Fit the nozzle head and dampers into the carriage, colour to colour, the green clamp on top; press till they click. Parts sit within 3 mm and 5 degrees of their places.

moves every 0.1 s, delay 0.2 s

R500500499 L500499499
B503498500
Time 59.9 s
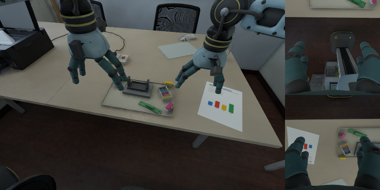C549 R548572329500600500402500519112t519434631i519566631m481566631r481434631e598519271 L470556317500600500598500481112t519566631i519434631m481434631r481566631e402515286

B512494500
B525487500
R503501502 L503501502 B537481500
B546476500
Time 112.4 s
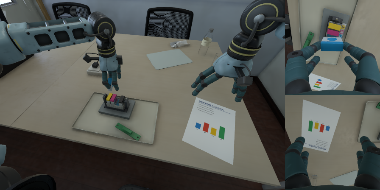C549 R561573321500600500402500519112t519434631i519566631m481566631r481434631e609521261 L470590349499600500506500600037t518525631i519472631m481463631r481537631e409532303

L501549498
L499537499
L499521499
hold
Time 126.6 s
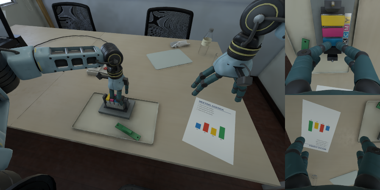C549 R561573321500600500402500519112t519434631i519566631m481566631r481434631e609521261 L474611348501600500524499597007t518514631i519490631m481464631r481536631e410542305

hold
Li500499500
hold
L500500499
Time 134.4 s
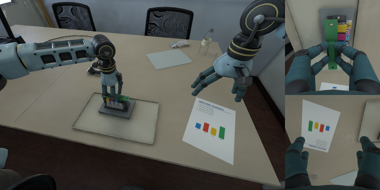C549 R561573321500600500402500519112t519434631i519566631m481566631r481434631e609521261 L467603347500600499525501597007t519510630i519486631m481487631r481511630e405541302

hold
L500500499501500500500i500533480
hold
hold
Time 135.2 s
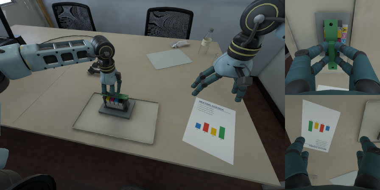C549 R561573321500600500402500519112t519434631i519566631m481566631r481434631e609521261 L466605350500600500524500597007t519510630i519486631m481487631r481511630e406542303

L500506500
L500507499
L499507499
L500507499
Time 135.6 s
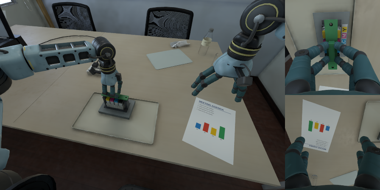C549 R561573321500600500402500519112t519434631i519566631m481566631r481434631e609521261 L466607350500600500527501596007t519510630i519486631m481487631r481511630e406542303

L500506499
L500506499
L500508499i500533479m500532480r500471482
L500510499
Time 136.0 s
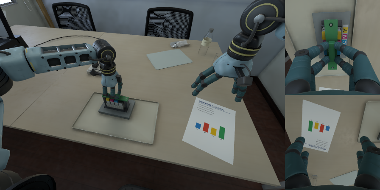C549 R561573321500600500402500519112t519434631i519566631m481566631r481434631e609521261 L466609350500600500527501596007t519510630i519486631m481488630r481511630e407543304

L500512499
L500514499t500479488i500532481r500470481
L500517499
L500518499
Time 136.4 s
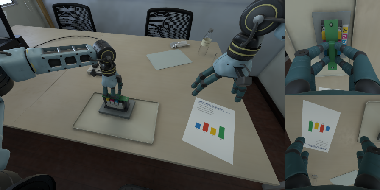C548 R561573321500600500402500519112t519434631i519566631m481566631r481434631e609522262 L466610351500600500527500596007t519510630i519487630m481488630r481511630e407544305

L500501501500500500500
L500500500
hold
hold
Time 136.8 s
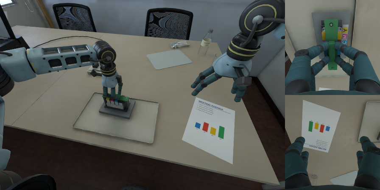C548 R561573321500600500402500519112t519434631i519566631m481566631r481434631e609522263 L466610351500600500527500596007t519510630i519487630m481488630r481511630e407544305

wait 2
L500501499500500500500t500484492i500525487m500525487r500477488
L500500499t500494498i500509497m500509497r500492497
Lt500501500i500499500m500499500r500501500
R500500499 L501499499t500503500i500497500m500497500r500503500
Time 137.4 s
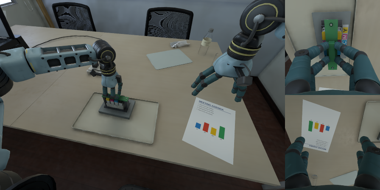C549 R561573321500600500402500519112t519434631i519566631m481566631r481434631e609521262 L466610350500600500527500596007t519510630i519486630m481488630r481511630e406544304

Lt500505500i500495500m500495500r500505500
L500497499t500510500i500492500m500492500r500509500
L500488499i500494500m500494500r500507500
L499478498i500498500r500504500
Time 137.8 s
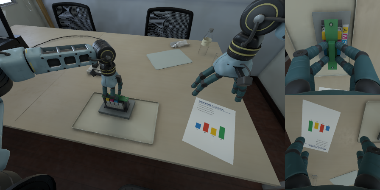C549 R561573321500600500402500519112t519434631i519566631m481566631r481434631e609521261 L466609350500600500527500596015t519514630i519483631m481484631r481515630e406544303

L499467495t500502501r500502501
L498460489
L496457479
L494458470
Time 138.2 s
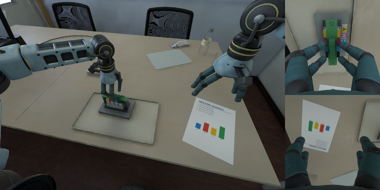C549 R561573321500600500402500519112t519434631i519566631m481566631r481434631e609521261 L466603350500600500527500596028t519522631i519478631m481478631r481521630e406542303

L492465464
L492473464
L494485474
L497493486
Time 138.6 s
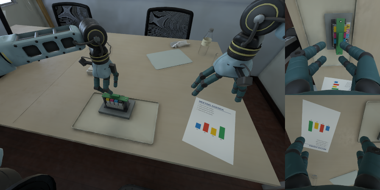C549 R561573321500600500402500519112t519434631i519566631m481566631r481434631e609521261 L464589341500600501527499596028t519522631i519478631m481478631r481522631e401538298

hold
hold
hold
hold
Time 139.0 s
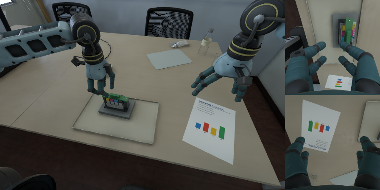C549 R561573321500600500402500519112t519434631i519566631m481566631r481434631e609521261 L463585335500600500527500596028t519522631i519478631m481478631r481522631e398537295

hold
hold
hold
hold
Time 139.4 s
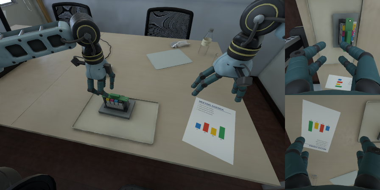C549 R561573321500600500402500519112t519434631i519566631m481566631r481434631e609521261 L463585335500600500527500596028t519522631i519478631m481478631r481522631e398537295

hold
hold
hold
hold
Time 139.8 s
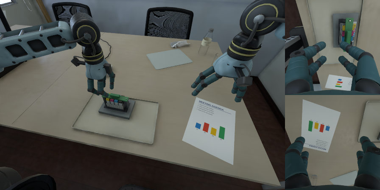C549 R561573321500600500402500519112t519434631i519566631m481566631r481434631e609521261 L463586335500600500527500596028t519522631i519478631m481478631r481522631e398537295

done
